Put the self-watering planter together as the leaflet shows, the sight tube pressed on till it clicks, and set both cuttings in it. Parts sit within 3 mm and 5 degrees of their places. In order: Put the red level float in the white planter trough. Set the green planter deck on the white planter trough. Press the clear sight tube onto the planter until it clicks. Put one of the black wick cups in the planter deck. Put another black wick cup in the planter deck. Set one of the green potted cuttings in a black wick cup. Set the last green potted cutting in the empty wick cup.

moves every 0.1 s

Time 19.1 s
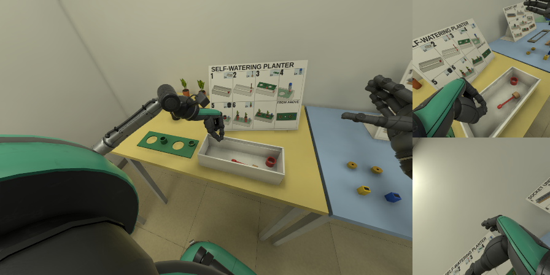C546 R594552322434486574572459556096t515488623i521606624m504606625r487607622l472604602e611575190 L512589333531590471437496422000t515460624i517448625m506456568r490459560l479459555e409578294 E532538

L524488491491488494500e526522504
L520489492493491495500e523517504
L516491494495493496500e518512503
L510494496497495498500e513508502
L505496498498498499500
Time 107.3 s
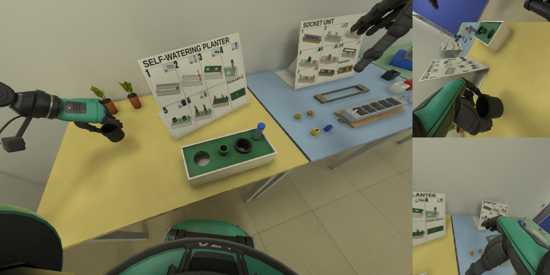C554 R581531325485594531536476590096t515488623i521606624m504606625r487607622l472604602e629543240 L424589323493594532402500479035t515488624i515421625m506456567r490460559l479461554e385571229 E505546

L542471487499514500500m500500497r500499498l500499498
L544476487499513499500
L544482487500514499500
L544487487500516499500t500478497m500499498r500499499l500499499
L544490488500517499500
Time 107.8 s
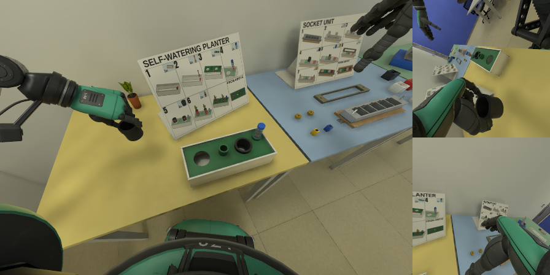C554 R581531325485594531536476590096t515488623i521606624m504606625r487607622l472604602e629543240 L448578315501595532400499506035t515488624i515421625m506456564r490459557l478459552e381562238 E505546

L545493488500518499500
L545496487500517499500r499499499l500499499
L543498487500516499500e507501530
L544499488500516498500e520528536
L548500487500517498500
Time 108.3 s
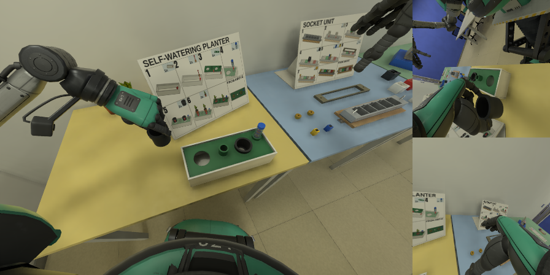C554 R581531325485594531536476590096t515488623i521606624m504606625r487607622l472604602e629543240 L472577308511595530407500537035t515488624i515421625m506455563r490458556l478458551e383558254 E505546

L547500487500518499500
L543501488500519499500
L539502489500517499500
L535504489500514499500
L530508490500510500500
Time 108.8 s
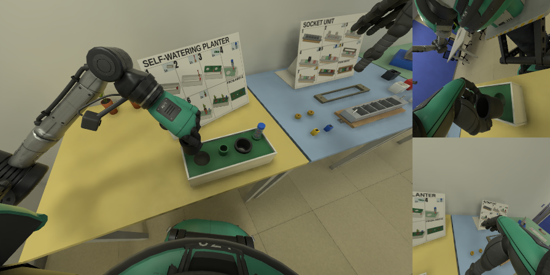C554 R581531325485594531536476590096t515488623i521606624m504606625r487607622l472604602e629543240 L494578301520595525422500563035t515488624i515421625m506455563r490458556l478458551e400570272 E505546

L522514493
L513514496
L505508498
L501502499500500499500
hold
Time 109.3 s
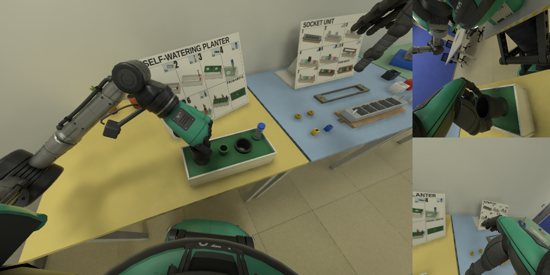C554 R581531325485594531536476590096t515488623i521606624m504606625r487607622l472604602e629543240 L499583300521595525424500565035t515488624i515421625m506455563r490458556l478458551e405573274 E505546

hold
L501507499
L502516498
L501518498
L500515498
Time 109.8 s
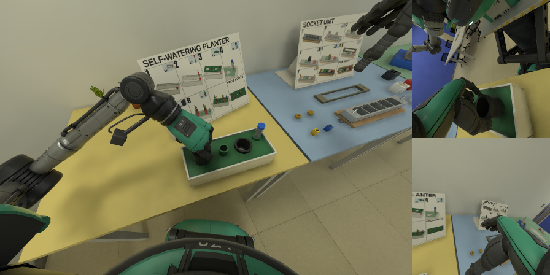C554 R581531325485594531536476590096t515488623i521606624m504606625r487607622l472604602e629543240 L499588299521595525424500565035t515488624i515421625m506455563r490458556l478458551e404575272 E505546

L500516499
L500519499
L500521500t502478497r500499500
L499520500
L499512499
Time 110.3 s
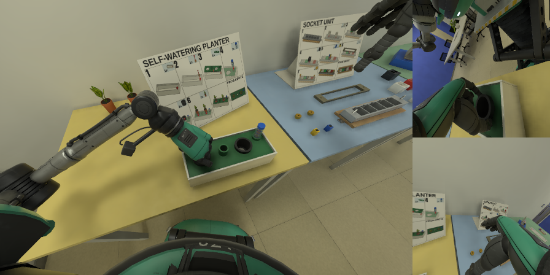C554 R581531325485594531536476590096t515488623i521606624m504606625r487607622l472604602e629543240 L499599299521595525424500565035t515488624i515421625m506455563r490458556l478458551e403577268 E505546

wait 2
L500503500
Lt502483498i502516498
L500502500t501494500i501505500
L500500500t500501500i500499500
Lt500501500i500499500
Lt500502500i500498500
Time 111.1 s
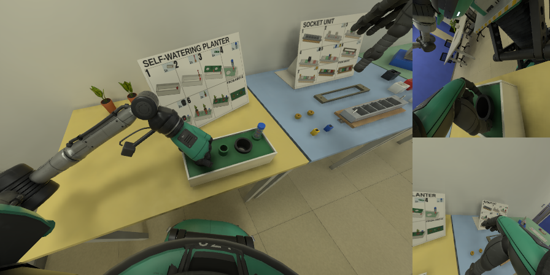C554 R581531325485594531536476590096t515488623i521606624m504606625r487607622l472604602e629543240 L499599299521594525424500564038t514490624i515419625m506455563r490457556l478458551e403577268 E505546

Lt500502500i500498500
L500498500t500505500i500494500m500500502r500501501l500501501
L500486500t501511500i500487500m500501506r500503503
L498474500t501511500i500487500r500502506l501502505
L486473501t501507500i500492500m500500506r500500505l501501503
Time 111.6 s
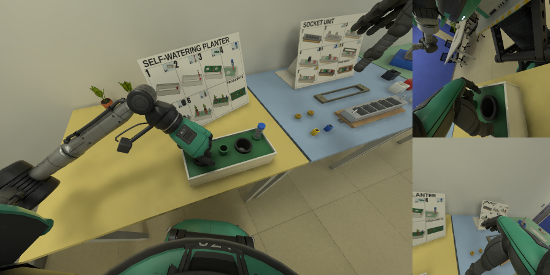C554 R581531325485594531536476590096t515488623i521606624m504606625r487607622l472604602e629543240 L499595299521594525424500565050t514498625i515409626m506456567r490459558l478459552e403576270 E505546

L471479502m500500506r500500504l501501506
L458487502
L450493502500500500500t500499500r500500502l500501504
L449496502r500500502
L453497502r500500502
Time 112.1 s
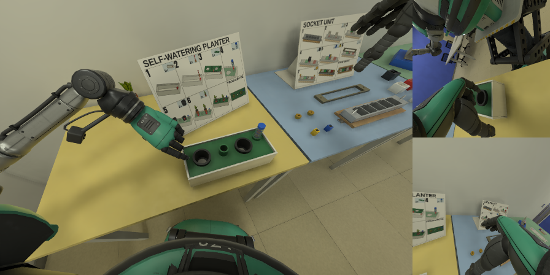C554 R581531325485594531536476590096t515488623i521606624m504606625r487607622l472604602e629543240 L480587300522594525423500564057t515502624i515404625m506456574r490460564l478461559e387564258 E505546

L461498502r500500502
L470498502
L483499502
L494500500
hold
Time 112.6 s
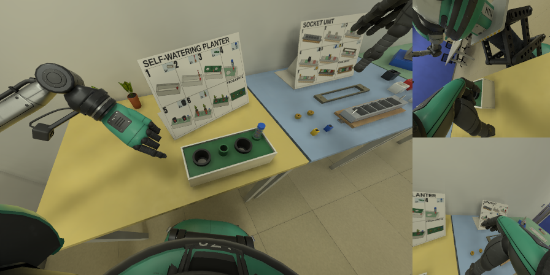C554 R581531325485594531536476590096t515488623i521606624m504606625r487607622l472604602e629543240 L464586301522594525423500564056t515501624i515404626m506456574r490460566l478461559e380553249 E505546

hold
hold
R500495499e501494497 L500496500e501498500
R500489499e501486495 L500490500501500500500e502497499
R500482498501500500500e500479494 L500483499e504494498
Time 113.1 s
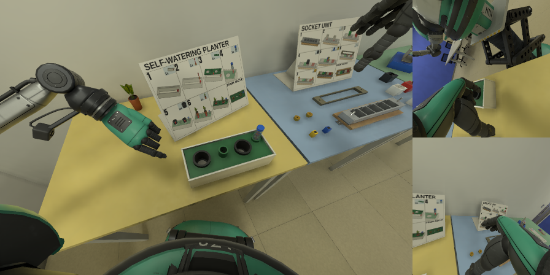C554 R581530326485594531536476590096t515488623i521606624m504606625r487607622l472604602e629543240 L464586302521594526424500564056t515501624i515404626m506456574r490460566l478461559e380555250 E505546

R500478498e499477495 L500479498e505492498
R500473499e498474498 L499474499e505489499
R499475500e498476499 L500475500e505488500
R499477500e498477498 L500477501e505486500
R500479501e499476496 L500479501e504484499
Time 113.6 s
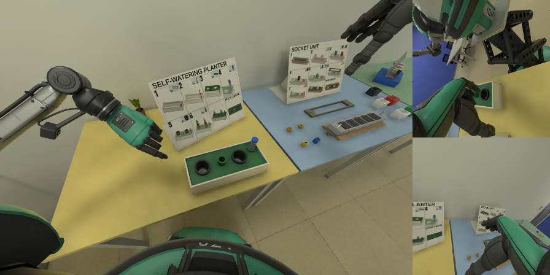C551 R581530330485594532536475590096t515488623i521606624m504606625r487607622l472604602e629542244 L465585307521594526424500564056t515501624i515404626m506456574r490460566l478461559e384561254 E505546

R500480500e499477496 L500480500e503483499
R500480500e499478497 L500480499e503484499
R500482500e499479497 L500481499e503485499
R500482500e499480498 L500481500e503485499
R500481501e499480498 L500481500e503485500
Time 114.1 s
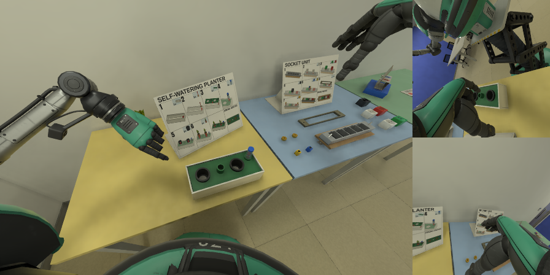C549 R582532334485594531536475590096t515488623i521606624m504606625r487607622l472604602e628544246 L465587311521594526424500565056t515501624i515404626m506456574r490460566l478461559e386566258 E505546

R500482501e499481498 L500482500e503485499
R500482500e499480498 L500482500e503485499
R500482500e499479497 L500482500e503484499
R501482500e499479498 L500482500e503484499
R500482500e499479498 L500482500499500500500e503484499
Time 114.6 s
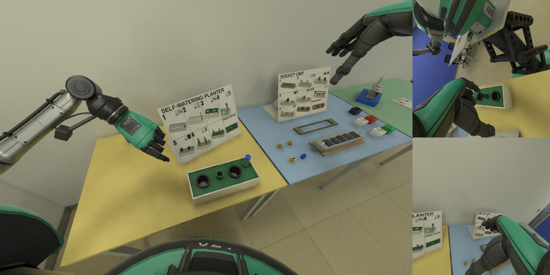C548 R582533337485594532536475590096t515488623i521606624m504606625r487607622l472604602e628543248 L465588313521594526424500565056t515501624i515404626m506456574r490460566l478461559e387568260 E505546

R500486501499500500500e500478495 L500486500e503484498
R500492501e501483495 L500492500e503489498
hold
R500501500
hold
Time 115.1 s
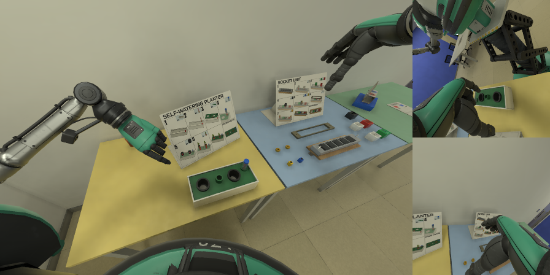C547 R582536338485594531536476590096t515488623i521606624m504606625r487607622l472604602e628543247 L465591315521594525424500565056t515501624i515404626m506456574r490460566l478461559e389570261 E505546

hold
hold
hold
L499499501500498501500
L498501504499495502500
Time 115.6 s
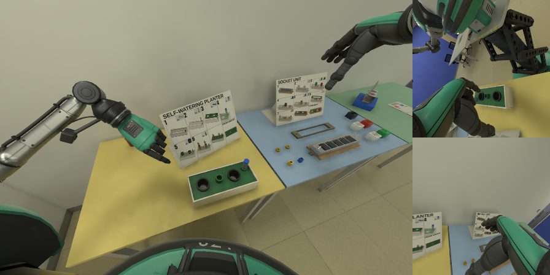C547 R582536338485594531536476590096t515488623i521606624m504606625r487607622l472604602e628543247 L465591315520595525422499563056t515501624i515404626m506456574r490460566l478461559e388570261 E505546

L497503507498492502500e502504500
L495504509497488503500e503506499
L493505512496483504500e503506499
L492505515496479505500e504506499
L490506517495475505500e504507499
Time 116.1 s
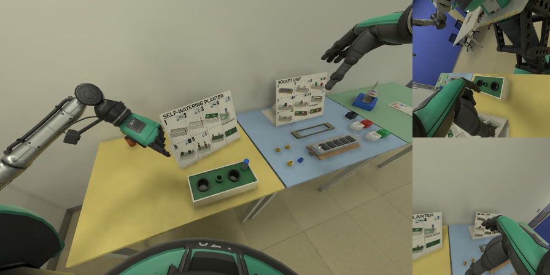C547 R582536338485594531536476590096t515488623i521606624m504606625r487607622l472604602e628543247 L461594322506597522407497537056t515501624i515404626m506456574r490460566l478461559e390573260 E505546

L489507519494471505500e504508499
L487509520494468505500e505510498
L485509522494465504500e505510497
L483509524493461502500e506510496
L481509525494458500500e507511496
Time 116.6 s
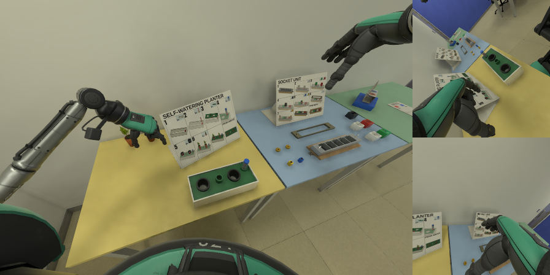C547 R582536338485594531536476590096t515488623i521606624m504606625r487607622l472604602e628543247 L453599333490599507404492473056t515501624i515404626m506456574r490460566l478461559e393578259 E505546

L479509526495456499500e507511495
L476510526495454497500e507512495
L474510526496453496500e507511495
L472511525497452494500e508512494
L470510525499452493500
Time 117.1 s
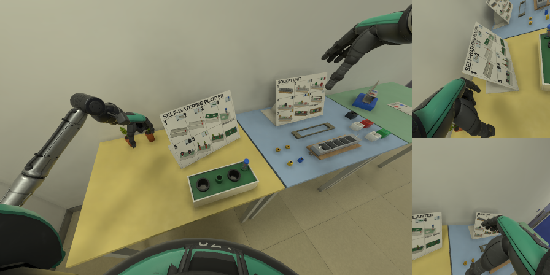C547 R582536338485594531536476590096t515488623i521606624m504606625r487607622l472604602e628543247 L441604345499600492451493413056t515501624i515404626m506456574r490460566l478461559e397584257 E505546

L467510523501452492500
L464509521503452491500
L462509519504454491500e509511492
L461509517506456491500e508509493
L461508513507458491500e508509492
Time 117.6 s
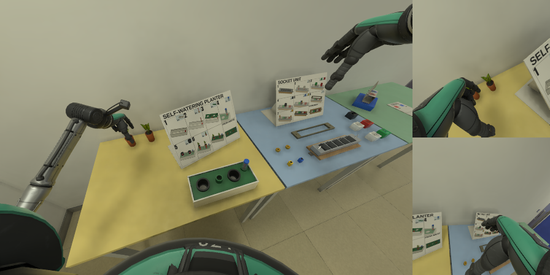C547 R582536338485594531536476590096t515488623i521606624m504606625r487607622l472604602e628543247 L422609358521598505534498406056t515501624i515404626m506456574r490460566l478461559e402590253 E505546

L461508509508460492500e508510492
L462507507509463493500e508509493
L463506504510466494500e507508493
L465504502510470494500e507507493
L468504499510473495500e506506494
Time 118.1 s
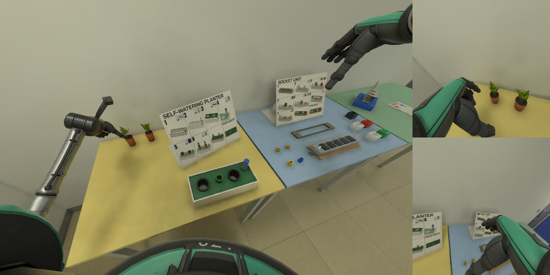C547 R582536338485594531536476590096t515488623i521606624m504606625r487607622l472604602e628543247 L400612362521590539587500451056t515501624i515404626m506456574r490460566l478461559e406594249 E505546

L472504498509477497500e506505494
L477503497508481498500e505504495
L481502497507484498500e504504496
L485501497505488498500e503503497
L489501498504492499500e502502498
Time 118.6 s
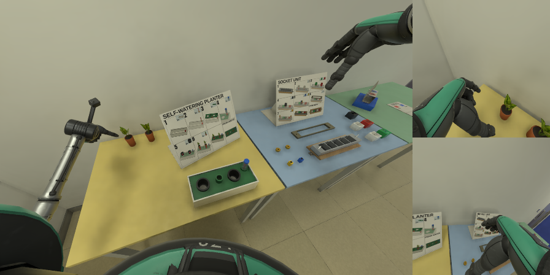C547 R582536338485594531536476590096t515488623i521606624m504606625r487607622l472604602e628543247 L390614362512583554598500478056t515501624i515404626m506456574r490460566l478461559e408596247 E505546

L494500499502495500500
L498500499
L500499500500500500500
hold
hold
L501510508
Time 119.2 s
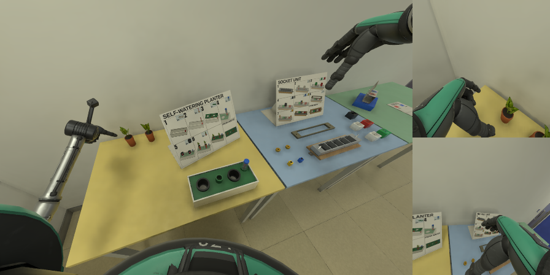C547 R582536338485594531536476590096t515488623i521606624m504606625r487607622l472604602e628543247 L388614362510582556598500482056t515501624i515404626m506456574r490460566l478461559e408597247 E505546

L503521517
L504530524
L505533528
L505532528
L504528525
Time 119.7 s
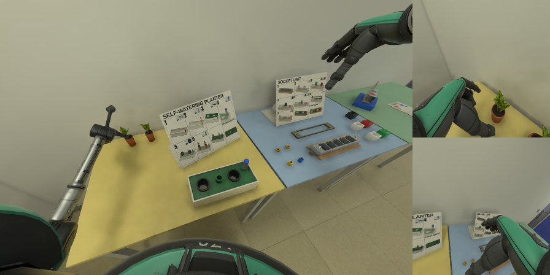C547 R582536338485594531536476590096t515488623i521606624m504606625r487607622l472604602e628543247 L390630376510582556598500482056t515501624i515404626m506456574r490460566l478461559e415598257 E505546

L504522522
L504517519
L503510512
L501503504
hold
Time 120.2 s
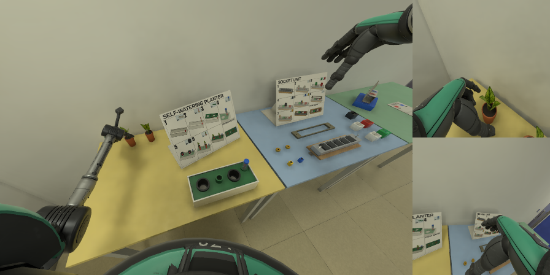C547 R582536338485594531536476590096t515488623i521606624m504606625r487607622l472604602e628543247 L392636383510582556598500482056t515501624i515404626m506456574r490460566l478461559e419596265 E505546

hold
hold
L499508504t500498500i500502500
L500517507t500492500i500508500
L501518508t500498500i500501500
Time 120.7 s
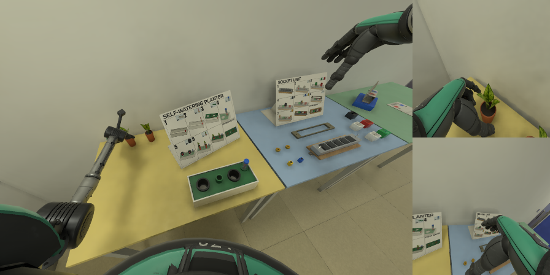C547 R582536338485594531536476590096t515488623i521606624m504606625r487607622l472604602e628543247 L391641385510582556598500482050t515497625i515409626m506456574r490460566l478461559e420596267 E505546

L501515507t501492501i501507501m500500499r500500499l501500499
L501514506t500497500i500503500m500500501r500500501l501500500
L501513505i500503500r500500501
L501508504t500499499i500501499m500500501r500500501
Lt500498500i500502500
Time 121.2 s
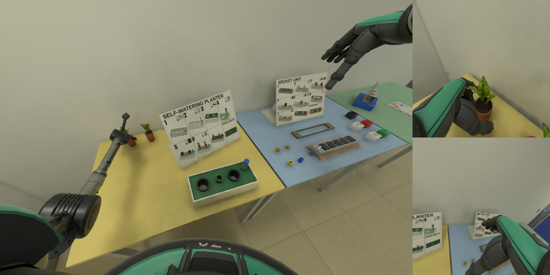C547 R582536338485594531536476590096t515488623i521606624m504606625r487607622l472604602e628543247 L392647388510582556598500482044t515493624i515413626m506456574r490460566l479461559e423595272 E505546

Lt500494500i500506500m500500499r500500499l500500499
Lt500499500i500502500m499500500l500500501
Lt500496500i500504500m500500499l500500499
Lm500500501l500500501
Lt500497500i500504500
Lt500497500i500504500
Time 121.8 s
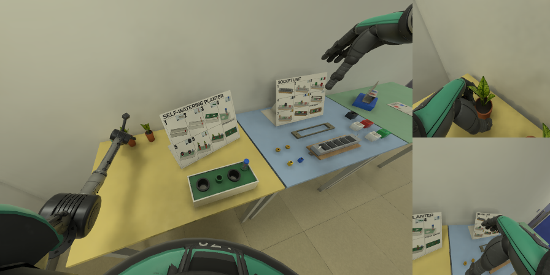C547 R582536338485594531536476590096t515488623i521606624m504606625r487607622l472604602e628543247 L392647388510582556598500482035t515488625i515419626m506456575r490460566l479461560e423595272 E505546

Lt500497500i500505500
Lt500496500i500505500m500500499
Lt500496500i500506500
Lt500496500i500506500
Lt500496500i500506500
Lt500499500i500503500
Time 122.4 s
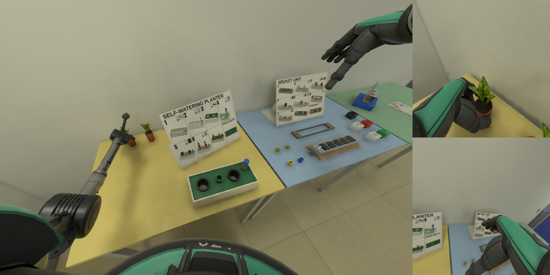C547 R582536338485594531536476590096t515488623i521606624m504606625r487607622l472604602e628543247 L392647388510582556598500482027t515483625i515426626m506456574r490460566l479461560e423595272 E505546

Lt501492499i501510498m500500499r500500499l500500499
Lt501484497i502517496m500500497r500500497l501500497
L500497500t502479495i503521494
L501486499m500500497r500500497l501499497e494500496
L504475496500501500500t501478495i502521494m500500497r500500497l501500497e491501490
L516474486500505500500m500500497e490508478
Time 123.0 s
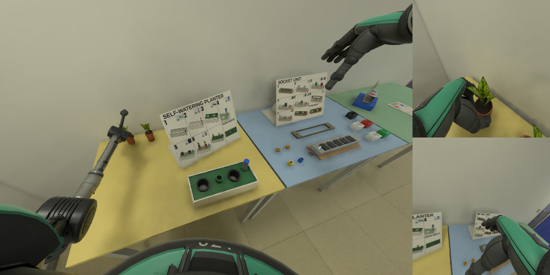C547 R582536338485594531536476590096t515488623i521606624m504606625r487607622l472604602e628543247 L394640386511582556598500481024t515481624i515428625m506456569r490460561l479461555e421595269 E505546

L528480476500509500500m500500497r500500497l500500498e490512466
L535485470500511500500
L538485468500512500500m500500497r500499497l500500498
L539486468500513499500
L539486468500513499500m500500497l500499498
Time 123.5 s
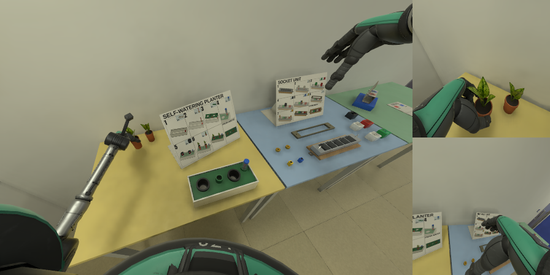C547 R582536338485594531536476590096t515488623i521606624m504606625r487607622l472604602e628543247 L413632369522582553592500461024t515482624i514428625m506456565r490459558l479461553e417601250 E505546

L539486468500512500500e491501468
L540487468500512500500m500499498r499499499e491499470
L540487467500513499500e492497472
L540486467499513499500l500499499e493497474
L539486468499512500500r500499499e494496477
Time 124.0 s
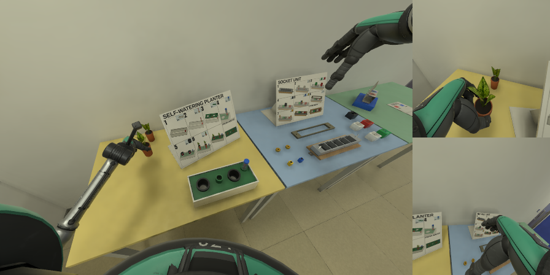C547 R582536338485594531536476590096t515488623i521606624m504606625r487607622l472604602e628543247 L435624351533582547581500442025t515482624i514428625m506455563r490458557l478459551e413600234 E505546

L540487468500512500500e495495479
L541487469500513500500e495495481
L543488471500513499500e497497485
L546491478500511499500e503501494
L549494484500510500500
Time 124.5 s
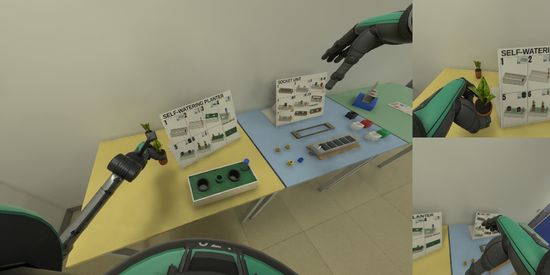C547 R582536338485594531536476590096t515488623i521606624m504606625r487607622l472604602e628543248 L456619337542582540569500427025t515482624i514428625m506455563r490458556l478459551e412599226 E505546

L552496491500509500500
L553499497499508499500
L554500499499507499500e524513519
L554500499500508500500e524511519
L553499499500508500500e526510518
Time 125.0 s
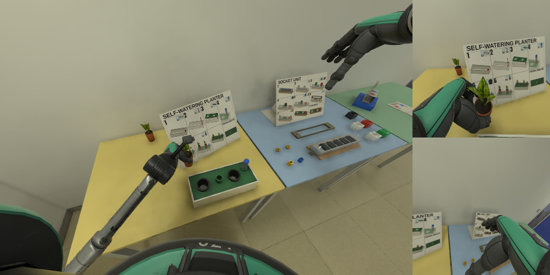C547 R582536338485594531536476590096t515488623i521606624m504606625r487607622l472604602e628543247 L487618333547582532556500417025t515482624i514428625m506455563r490458556l478459551e424605233 E505546

L553500498500507500500e528509517
L553500497500507499500
L553501496500507499500e528505516
L552503493500506500500e519501523
L551506489500504500500e510498530
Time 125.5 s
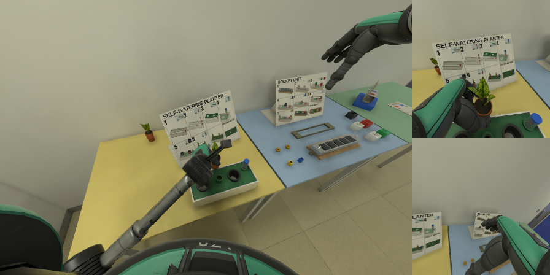C547 R582536338485594531536476590096t515488623i521606624m504606625r487607622l472604602e628543247 L513619331550582527547500412025t515482624i514428625m506455563r490458556l478459551e438609244 E505546

L547509485e509496529
L541510483e516499516
L534509484e520501504
L527507487
L515503493
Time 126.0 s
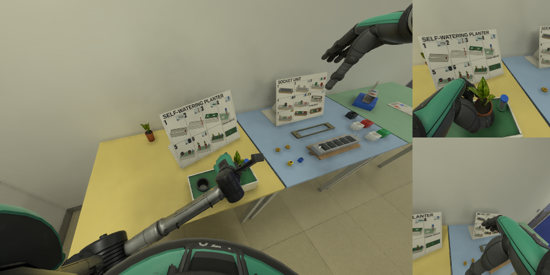C547 R582536338485594531536476590096t515488623i521606624m504606625r487607622l472604602e628543248 L535624323551582526545500411025t515482624i514428625m506455563r490458556l478459551e447608251 E505546

hold
hold
L499500500
L500500500
L501501504501500500500
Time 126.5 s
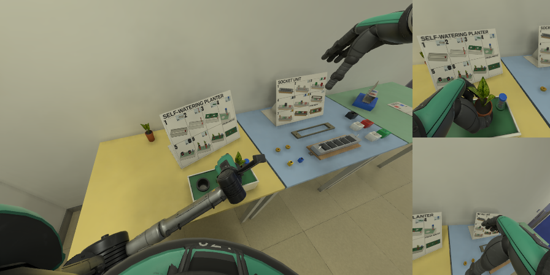C547 R582536338485594531536476590096t515488623i521606624m504606625r487607622l472604602e628543247 L536624323551582526545500411025t514482624i514428625m506455563r490458556l478459551e448608251 E505546

L501502508502500500500
L500502506
hold
hold
hold
L500504499
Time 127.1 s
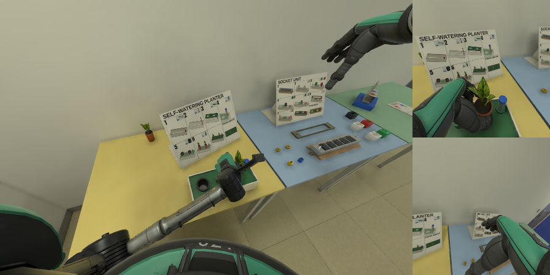C547 R582536338485594531536476590096t515488623i521606624m504606625r487607622l472604602e628543247 L536625325551582527545501411025t514482624i514428625m506455563r490458556l478459551e448608252 E505546

L500510500
L499513500
L499514500
L500515499
L500518499
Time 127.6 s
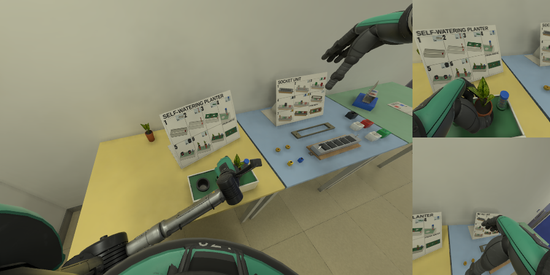C547 R582536338485594531536476590096t515488623i521606624m504606625r487607622l472604602e628543247 L536632325551582527545501411025t514482624i514428625m506455563r490458556l478459551e447608250 E505546

L500519499
L499517500t501479496i504521495r500499500e498500501
L499510500
hold
hold
